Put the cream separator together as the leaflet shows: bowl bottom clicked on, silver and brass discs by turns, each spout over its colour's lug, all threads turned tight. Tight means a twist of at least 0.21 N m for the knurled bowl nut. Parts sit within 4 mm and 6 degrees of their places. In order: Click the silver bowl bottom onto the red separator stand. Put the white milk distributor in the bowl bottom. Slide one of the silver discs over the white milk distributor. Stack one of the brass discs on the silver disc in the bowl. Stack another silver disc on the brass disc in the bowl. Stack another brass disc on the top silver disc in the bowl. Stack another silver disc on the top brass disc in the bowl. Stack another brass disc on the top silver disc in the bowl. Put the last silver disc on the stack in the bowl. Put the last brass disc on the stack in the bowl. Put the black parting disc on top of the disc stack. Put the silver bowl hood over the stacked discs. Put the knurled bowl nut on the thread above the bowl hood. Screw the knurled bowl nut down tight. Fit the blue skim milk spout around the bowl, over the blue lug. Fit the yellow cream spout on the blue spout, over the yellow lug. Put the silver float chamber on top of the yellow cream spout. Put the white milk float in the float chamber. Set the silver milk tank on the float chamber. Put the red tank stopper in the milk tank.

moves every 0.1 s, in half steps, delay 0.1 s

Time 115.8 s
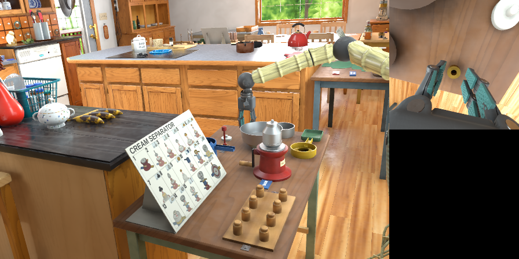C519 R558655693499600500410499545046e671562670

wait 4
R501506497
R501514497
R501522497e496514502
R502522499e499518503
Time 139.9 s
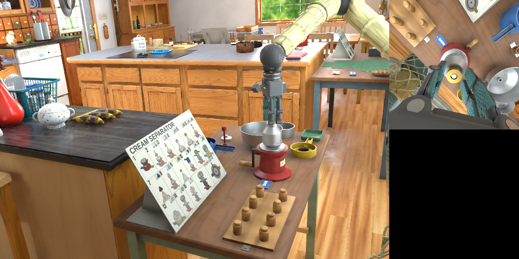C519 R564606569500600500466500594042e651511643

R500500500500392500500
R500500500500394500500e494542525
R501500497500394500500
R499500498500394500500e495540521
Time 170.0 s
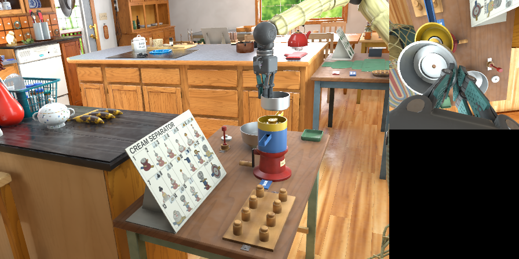C519 R559588585500600500434500575008e663498637

R471526445498482501500e447506484
R484534472499490503500e468510494
R496524491e485510501
hold
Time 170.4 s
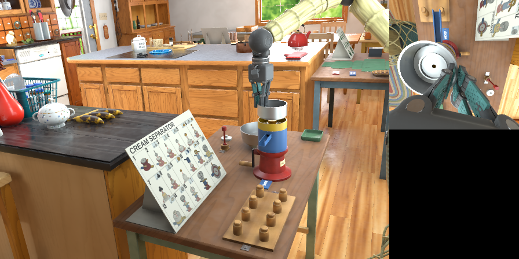C519 R555594578499600500427500569008e655499635

R500498500500500500500
hold
hold
R500502500
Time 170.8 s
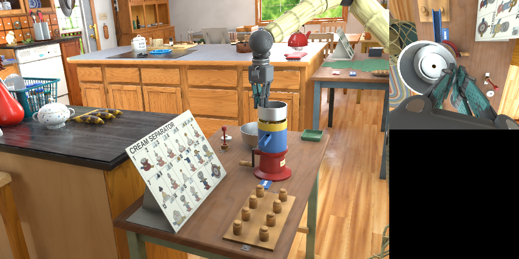C519 R555594578499600500427500569008e655499635

R502506499
R501510497
R499514498
R500516500
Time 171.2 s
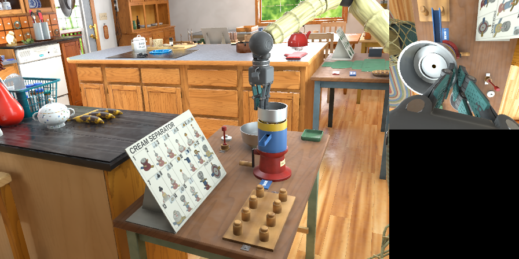C519 R555596577499600500427500569008e654499635

R500516500
hold
R502502499
hold
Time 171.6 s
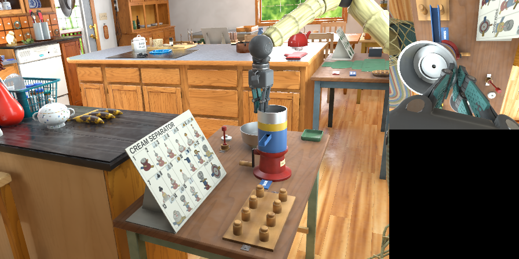C519 R555599578499600500427500569008e654500635

hold
R500500500500500500516
hold
hold
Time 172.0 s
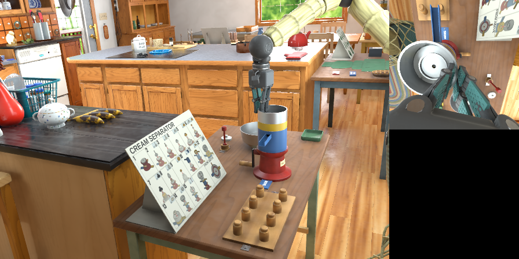C519 R555599578499600500427500569024e654500635

hold
R500496500
R499470498
R498440501e519488497
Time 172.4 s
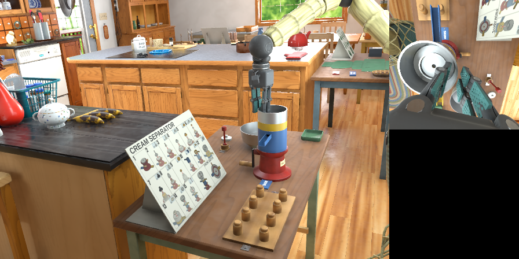C519 R555596578499600500427500569024e654499635

R496416511e527486500
R493416526500500500512
R484462553
R474514575
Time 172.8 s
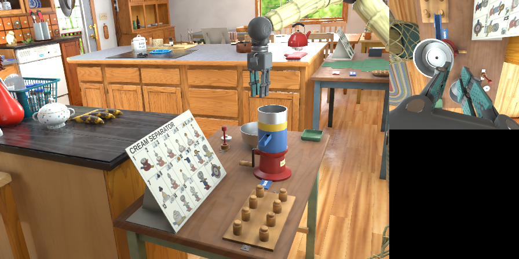C519 R554582584499600500427499569036e660497635

R470548588e494542532
R473560585500498500500e491546536
R475562581e488544530
R474562582e489542528
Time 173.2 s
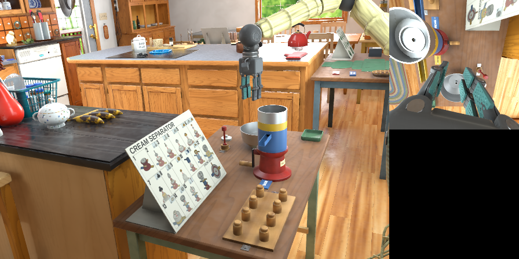C519 R548593602499600499427500568036e658506642

R474564582
R473564585
R474564582500498500500
R474562582e485546523
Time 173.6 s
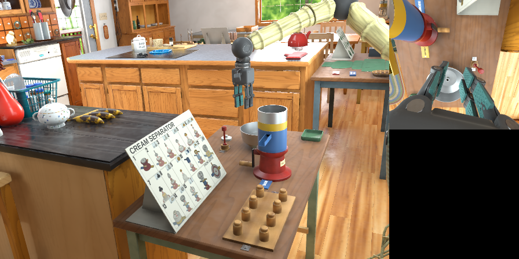C519 R542607620500600499426501568036e655515647

R474562582e484548521
R474564582e483548520
R474564582
R472562583
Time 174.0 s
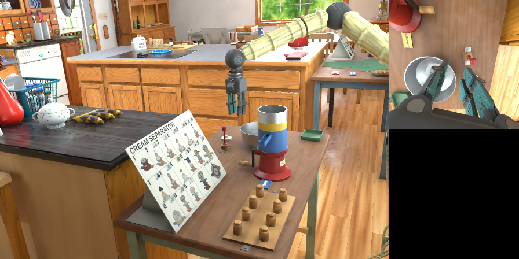C519 R537620638500600499426501567036e651526651

R472562583501498502500
R474562582
R473564580e474554511
R474566578e473558509
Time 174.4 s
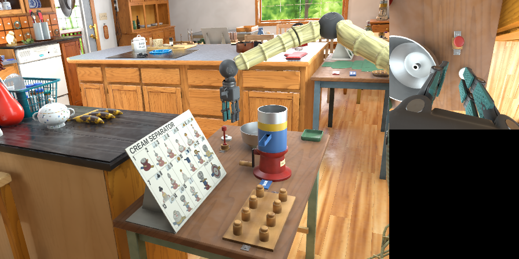C519 R531634657500600499426501567036e645536654

R477570562503498501500e474554506
R485572546
R490562525
R496548511
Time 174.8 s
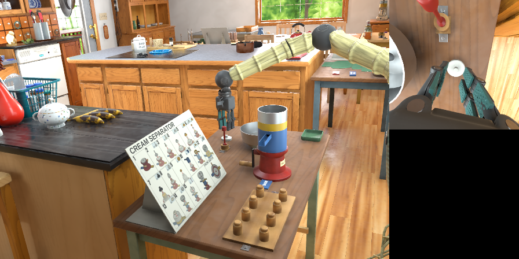C519 R528648667500600499425501566036e639547655

R498524501
R499506498
R499498498501500502500
hold
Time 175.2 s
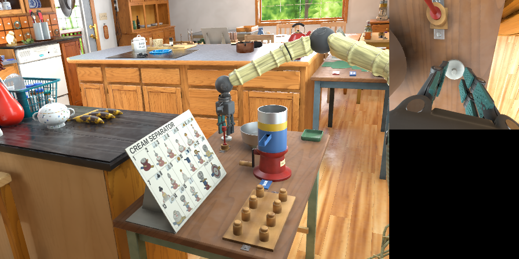C519 R528652668500600500425500566036e639548655

R499500498
R498502496
R498506496
R499514498
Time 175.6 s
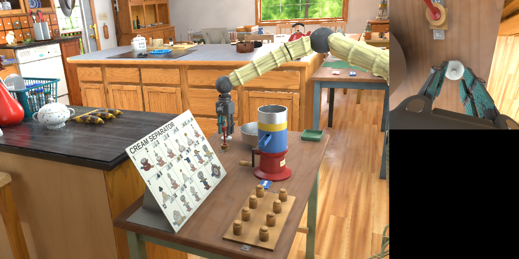C519 R527652667499600500425500566036e638548655

R500520500
R500518500
R499512498
R501506497
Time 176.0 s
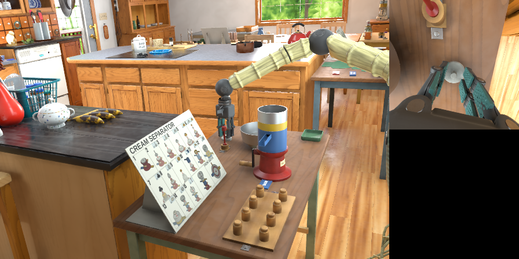C519 R527656667499600500425500566036e637550654

hold
hold
R500498500500500500464
hold
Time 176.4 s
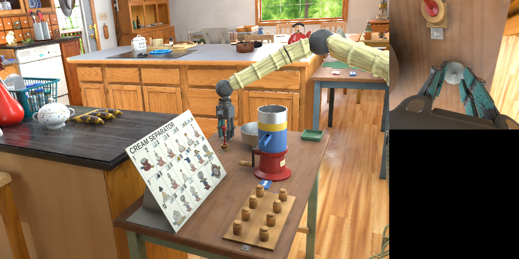C519 R528657667499600500425500566035e638550655

hold
hold
hold
hold
hold
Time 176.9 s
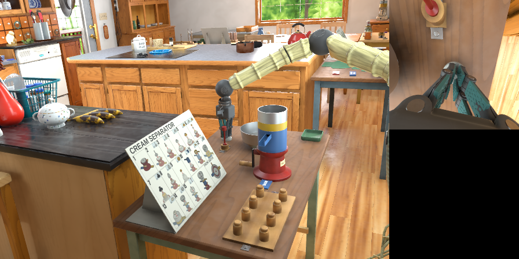C519 R528657667499600500425500566007e638550655

hold
R502470495e511492504
R505440487
R511420468
R516418447
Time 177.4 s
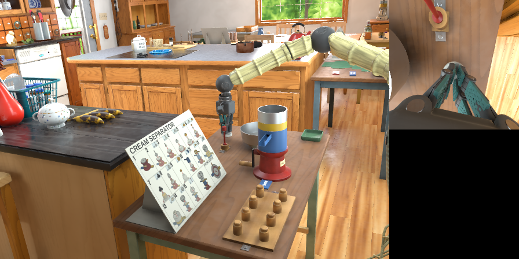C519 R529646664499600500425499566007e641544655

R520422432
R526428425e531450496
R528432421e531454496
R527434420e527452491
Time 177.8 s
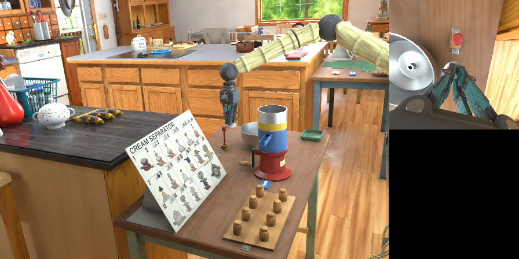C519 R534630649498600500425499566007e648532653

R526434418e522450487
R526434416e522452487
R528434417e522454485
R529436419e521456483
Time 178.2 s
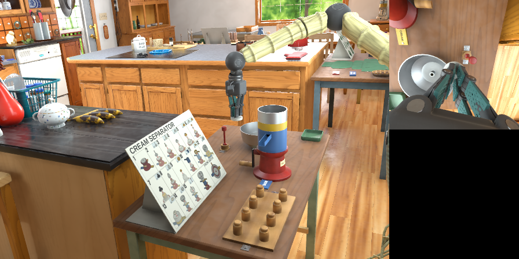C519 R539616632498600500425499566007e653522650

R528436417e518456482
R527434415e517456480
R527434415e516456479
R528438417e514460478
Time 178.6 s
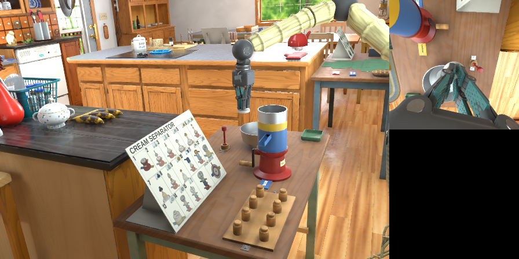C519 R545602614498600500425499566007e658512646

R528438417e513460476
R530438416e512460474
R529438414e511458472
R531442413e508460471
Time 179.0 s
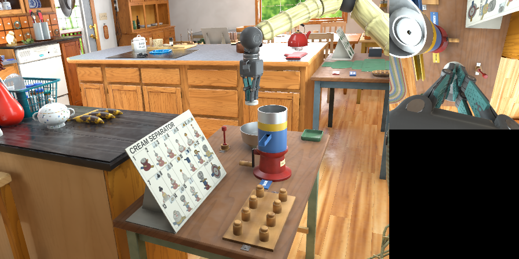C519 R551589597499600500425499566007e661503641

R533446413e510460471
R535452413500500500500e507464470
R541474411e505468473
R544502414499500498500e499476476
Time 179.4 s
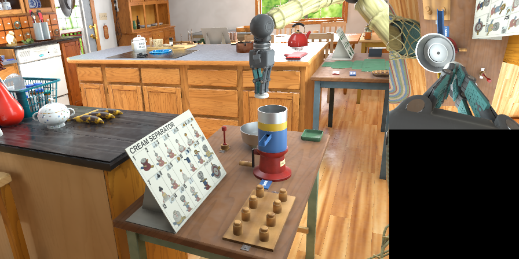C519 R559580578498600501425498566007e663495634

R534540437e489492487
R519566466e479508499
R507568488e476516505
R503550496e483514506
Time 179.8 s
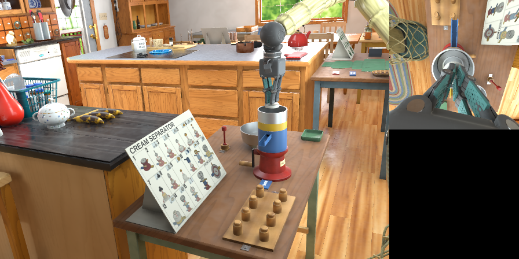C519 R564591569499600500425500566007e659495633

R501526497
hold
R500500500
hold
hold
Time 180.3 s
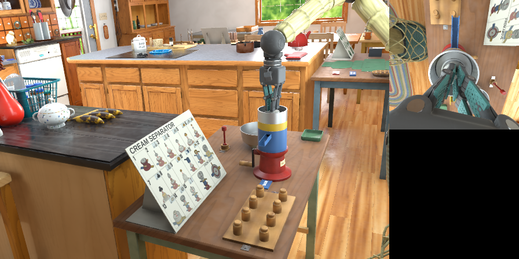C519 R564594569499600500425500566007e658496633

R500502500
R501506502
R501512502
R500514500
R499514498
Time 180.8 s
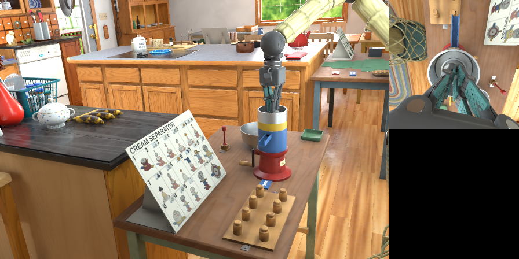C519 R564596569499600500425500566007e657496633

R499512498
R502508499
hold
hold
